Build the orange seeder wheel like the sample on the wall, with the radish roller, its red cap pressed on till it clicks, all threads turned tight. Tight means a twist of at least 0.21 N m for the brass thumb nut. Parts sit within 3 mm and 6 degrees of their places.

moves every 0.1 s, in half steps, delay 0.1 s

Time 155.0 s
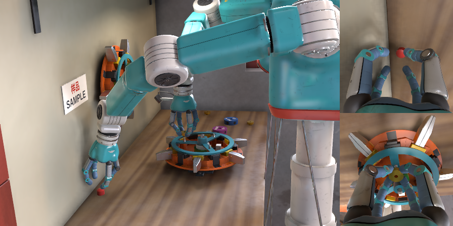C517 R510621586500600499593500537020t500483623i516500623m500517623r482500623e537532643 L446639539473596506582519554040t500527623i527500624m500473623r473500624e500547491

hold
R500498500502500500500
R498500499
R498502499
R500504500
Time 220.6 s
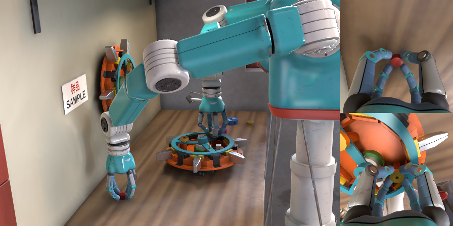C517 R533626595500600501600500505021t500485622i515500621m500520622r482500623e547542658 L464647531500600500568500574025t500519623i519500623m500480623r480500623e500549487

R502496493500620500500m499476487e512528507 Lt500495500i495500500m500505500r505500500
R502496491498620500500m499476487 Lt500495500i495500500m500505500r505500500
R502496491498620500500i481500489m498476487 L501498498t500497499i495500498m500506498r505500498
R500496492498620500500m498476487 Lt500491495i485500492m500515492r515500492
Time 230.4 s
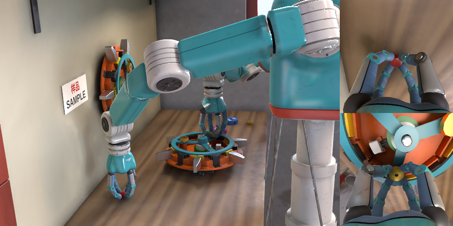C517 R535627595501600501485499599019t500482621i518500623m500515622r485500623e573586655 L464646531500600500568500574016t500514622i514500623m500485623r485500623e500549487

R489494490499522502500t500499500i501500500m500501500r499500500
R490494492499468502500t500497500i502500500m500501500r499500500
R492494494499424502500i503500500m500501499r500500499
R497496497499404502500t500499500
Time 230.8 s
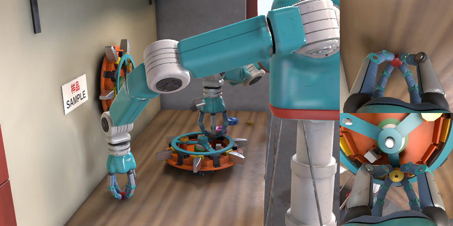C517 R534626595501600501504499600025t500481621i519500623m500520624r480500625e573587653 L464647531500600500568500574016t500514622i514500623m500485623r485500623e500549487

R500496498499402502500t500499502i496500500m500498499
R500496498500400502500m500499499
R500498498500406502500t500501502m500499500
R498498500500436500500t500503501i495500500
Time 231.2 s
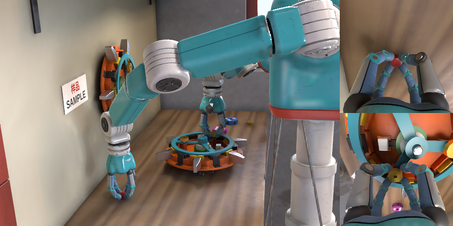C517 R534626594500600500439500579028t500479622i518500623m500520623r478500625e568580657 L464647531500600500568500574016t500514622i514500623m500485623r485500623e500549487

R498498500500468500500t500504500i495500500r504500498
R500496498t500505500i495500500
R500496498500500500500t500505498i493500497m500492497r512500496
R500498500500520500500t500513493i481500488m500479489r525500487e500500500
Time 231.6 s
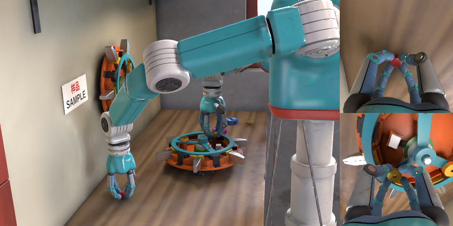C517 R534626594500600500418500558025t500482623i514500624m500520623r477500624e566577659 L464647531500600500568500574016t500514622i514500623m500485623r485500623e500549487

R500498500500538500500t500521486i471500477m500470480r536500476
R500496498500530500500t500520487i472500479m500472482r535500477
Rt500515492i478500486m500479488r529500484
Ri479500486r529500483
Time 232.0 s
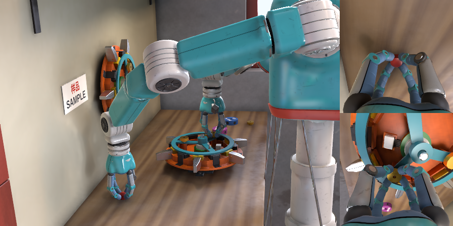C517 R534626594501600500431500572020t500484622i512500622m500517622r479500624e567578658 L464647531500600500568500574016t500514622i514500623m500485623r485500623e500549487

hold
Rt500511494i483500490m500483491r523500488
R500496500500504502500t500504498i494500497m500494498r508500497
R500496500500500502500t500499500i501500500m500501500r499500500
R501496498500458500500t500498500i502500500m500502500r498500500
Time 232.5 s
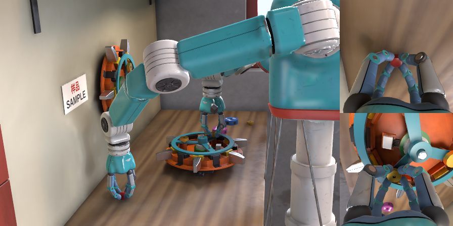C517 R534626594500600500432500574022t500482623i513500623m500517623r478500624e567578658 L464647531500600500568500574016t500514622i514500623m500485623r485500623e500549487

R502496500500412500500t500497500i503500500m500503500r498500500
R502498501500392500500t500497500i503500500m500503500r498500500
R502498501500388500500m500502500
R502498501500386500500r500500499
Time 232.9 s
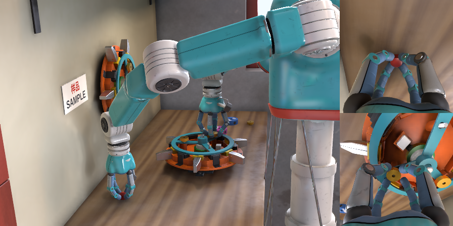C517 R534626594500600500402500520029t500478623i516500623m500521623r475500624e564573660 L464647531500600500568500574016t500514622i514500623m500485623r485500623e500549487

R502498501500386502500
R502498500500386502500t500500499
R500498500500386500500 Lt500485491i476501484m500525484r524501485
R500498502500388500500t500501499
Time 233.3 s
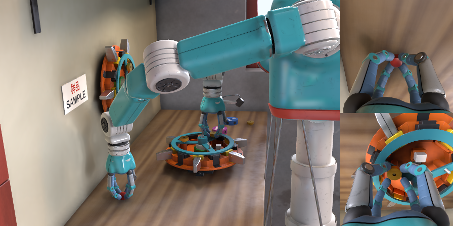C517 R534626594500600500421500439030t500477623i518500623m500521623r475500623e559565661 L464647531500600500568500574016t500514622i514500623m500485623r485500623e500549487

R502498501500388502500t500502499i499500499 Li476501484r524501485
R502498500500386502500 Li476501484m500524484r524501485
R502498501500386500500 Li476501484r524501485
R500498502500386500500 Li476501484r524501485
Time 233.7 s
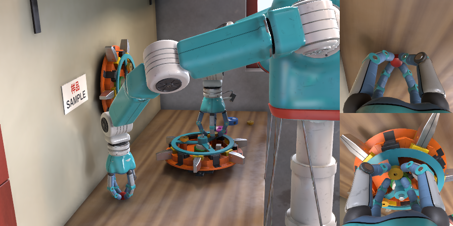C517 R534626594500600500492500400029t500478622i520500623m500521623r475500623e555558661 L464647531500600500568500574016t500514622i514500623m500485623r485500623e500549487

R500498500500386502500i496500498 Li476501484r524501485
R500496500500388502500t500500501i495500498 Li476501484r524501485
R500496500500388502500 Li476501484r524501485
R500498500500386500500i494500498 Li476501484r524501485
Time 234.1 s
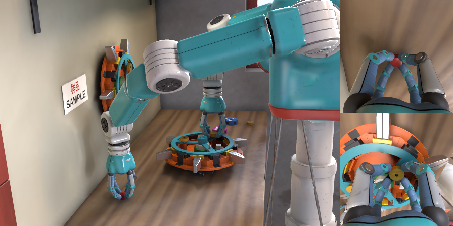C517 R534626594500600500576500435029t500478622i520500623m500521623r475500623e550549660 L464647531500600500568500574016t500514622i514500623m500485623r485500623e500549487

R500498500500386500500t500501500i493500498 Li476501484r524501485
R500496498499386502500 Li476501484r524501485
R501496498499386502500i493500498 Li476501484r524501485
R501498498500386500500 Li476501484r524502485
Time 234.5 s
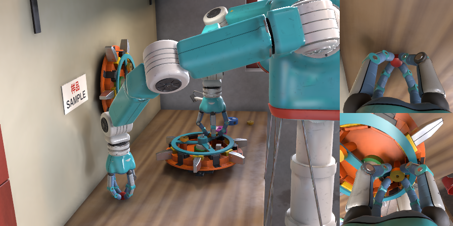C517 R534626594500600500600500504029t500479623i518500623m500522623r475500623e548544659 L464647531500600500568500574016t500514622i514500623m500485623r485500623e500549487

R501498498500386500500t500503501i498500500m500497501r505500500 Li476502484r524502485
R501496498498386500500t500504501i501500501m500496501r506500500 Li476502484r524502485
R503496497498394500500t500504500i501500500m500501500 Li476502484r524502485
R502498500500430502500t500506500r506500500 Li476502484r524502485
